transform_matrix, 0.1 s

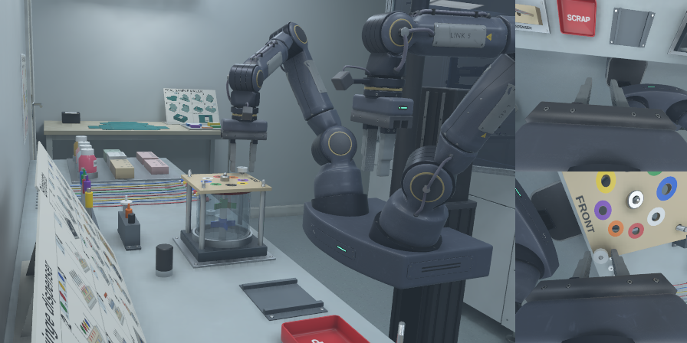R 372 -128 190, 0 0 -100, 98 -20 0, 37. L 309 341 280, 0 0 -100, 0 -100 0, 34. Base. Camera 838 1057 432, -39 -90 -19, -92 39 5
right matrix: 0.203 0.979 -0.001 0.372 0.979 -0.203 0.003 -0.128 0.003 -0.001 -1.000 0.190; gripper: 0.037
left matrix: 1.000 0.001 -0.001 0.309 0.001 -1.000 -0.001 0.341 -0.001 0.001 -1.000 0.280; gripper: 0.034
base: 0.000 0.000 0.000

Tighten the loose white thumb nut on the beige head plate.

right matrix: -0.263 0.965 0.003 0.371 0.965 0.263 -0.004 -0.128 -0.004 0.002 -1.000 0.191
left matrix: 1.000 0.001 0.000 0.309 0.001 -1.000 0.000 0.340 0.000 0.000 -1.000 0.280
